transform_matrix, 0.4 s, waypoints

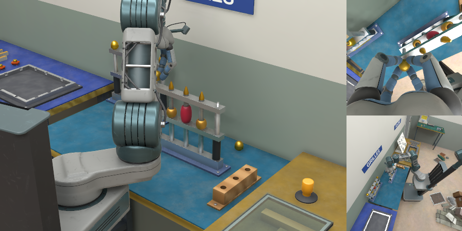R 555 31 1052, 0 0 -100, -100 1 0, 20, tips 0 -19 157, 20 0 157, 0 20 157, -19 0 156. Base. Camera -829 -721 1709, 80 40 -45, 45 -90 -1
matrix: -0.008 -1.000 -0.003 0.555 -1.000 0.008 -0.002 0.031 0.002 0.003 -1.000 1.052; gripper: 0.020; thumb: 0.000 -0.019 0.157; index: 0.020 0.000 0.157; middle: 0.000 0.020 0.157; ring: -0.019 0.000 0.156
base: 0.000 0.000 0.000

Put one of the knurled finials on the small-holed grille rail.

matrix: 0.124 -0.992 -0.002 0.555 -0.992 -0.124 -0.003 0.031 0.003 0.003 -1.000 1.043; gripper: 0.006; thumb: 0.000 0.002 0.145; index: -0.011 0.000 0.137; middle: 0.000 -0.011 0.137; ring: 0.010 0.000 0.137
